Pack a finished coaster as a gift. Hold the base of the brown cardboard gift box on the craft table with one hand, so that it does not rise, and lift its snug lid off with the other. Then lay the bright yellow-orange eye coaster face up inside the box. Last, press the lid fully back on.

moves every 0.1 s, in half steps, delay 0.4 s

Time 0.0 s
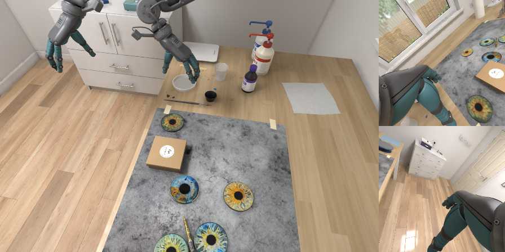C552 R411603400501600500429501430096t515488623i521606624m504606625r487607622e345522418 L494623404500600499410500544096t515512623i521394624m504394625r487393622e548543452

hold
Rt500499499i500502499
Rt500492497i500509496m500505498r500503499
Rt498485492i500517490m500512493r500509495
Rt500481488i500522485m500520487r500515490
Rt500484488m500514489r500516488
Rt500490490i500510490m500510491
Rt500496495i500504495m500506495r500508493
Rm500504497r500506495
Rm500502498
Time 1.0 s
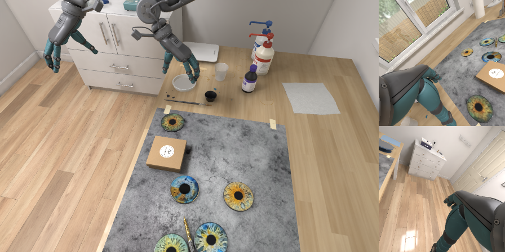C552 R411603400501600500429501430096t514470614i521624614m504622616r487619614e345522418 L494623404500600499410500544096t515512623i521394624m504394625r487393622e548543452

Lt500501499i500498499
Lt500508497i500491496m500495498r500498499
Lt499515492i500485492m500486492r500491495
Lt501520487i500480486m500484489r500485490
Lt501516487i500482486m500485489r500483488
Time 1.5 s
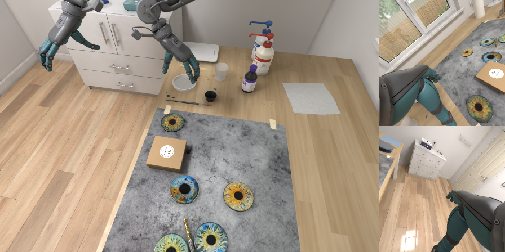C552 R411603400501600500429501430096t515464607i521630607m504630608r487631605e345522418 L494623404500600499410500544096t515512623i521394624m504394625r487393622e548543452

Lt500510491i500489489m500491492r500489492
Lm500493494r500492494
Lt499501498r500495495
Lt500500499m500497498
Lr500498498 B500502499
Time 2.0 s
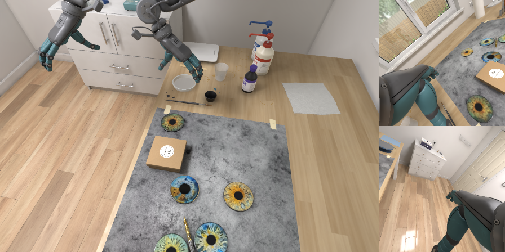C552 R411603400501600500429501430096t515464607i521630607m504630608r487631604e345522418 L494623404500600499410500544096t516531612i521376613m504377615r487378612e548543452

B500509497
B500518495
B500528492
B499536490
B499544487
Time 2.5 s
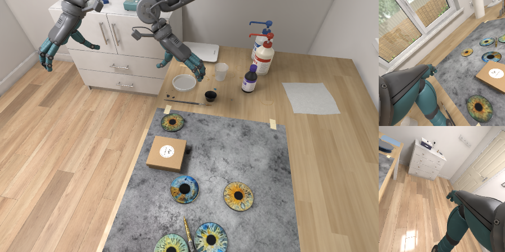C552 R411603400501600500429501430096t515464607i521630607m504630608r487631604e345522418 L494623404500600499410500544096t515536606i521370607m504370608r487370605e548543451

B499552485
B498559483
B496565481
B495569480
B495572479
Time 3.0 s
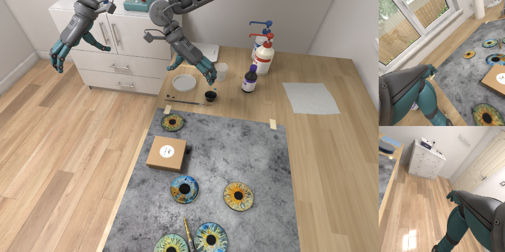C552 R422603397501600500427501432096t515464607i521630607m504630608r487631604e357522418 L505623399500600499412500547096t515536606i521370607m504370608r487369604e561543445

B494574478
B492575478
B491574478
B490573479
B489570479
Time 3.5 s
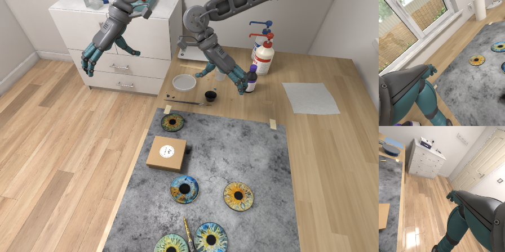C552 R448603391501600500422501437096t515464607i521630607m504630608r487631604e384522416 L531623388500600499415500552096t515536606i521370607m504370608r487369604e590543430

B489566480
B489561482
B489555484
B490549486
B491541488
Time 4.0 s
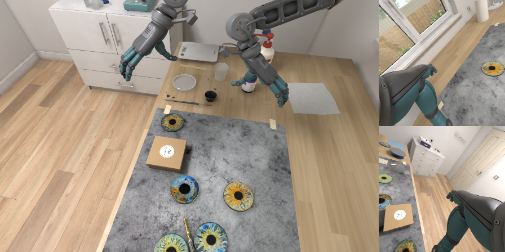C552 R478603385501600500418501443096t515464607i521630607m504630608r487631604e416522415 L561623375500600499419500559096t515536606i521370607m504370608r487369604e622543413

B492532490
B494523493
B497515495
hold
hold
